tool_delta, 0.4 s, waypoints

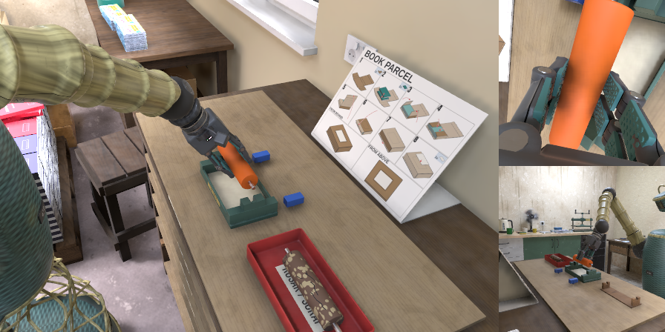R -27 562 766, 52 82 23, -76 57 -32, 41. Camera 675, 1 60 80, 100 -1 0

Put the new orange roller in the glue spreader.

R502507508501505497490
